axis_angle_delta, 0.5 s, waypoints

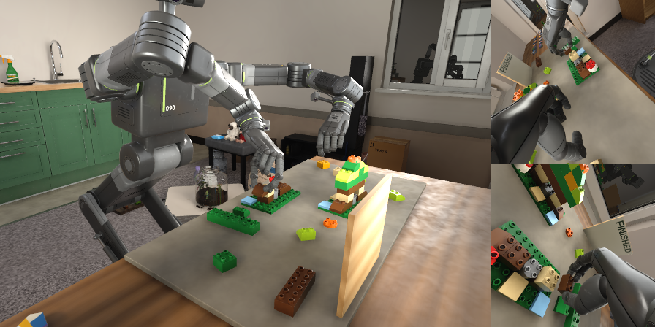R 468 -69 817, 1 -41 -91, 100 1 1, 24, tips 15 27 124, 24 67 125, 6 66 125, -10 43 56, -22 42 51. L 510 222 833, 0 -1 -100, -5 100 -1, 27, tips 16 -18 106, 16 -76 107, 6 -44 74, -10 -40 66, -22 -39 60. Base. Camera 880 -691 1117, -57 76 -31, 80 60 1

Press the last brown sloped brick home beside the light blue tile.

right position: -0.8 0.4 -0.6; rotation: -0.35 0.69 -0.64 0.6; gripper: 0.9; thumb: 0.3 3.2 -1.2; index: -0.3 -1.9 -0.7; middle: -0.1 -1.5 -0.6; ring: 0.0 0.0 0.0; little: 0.1 0.0 0.0
left position: 0.0 -0.1 -0.3; rotation: 0.89 -0.39 0.25 0.2; gripper: 2.7; thumb: 0.0 0.0 0.1; index: 0.0 0.0 0.0; middle: 0.0 0.0 0.0; ring: 0.0 0.0 0.0; little: 0.0 0.0 0.0
base: 0.0 0.0 0.0
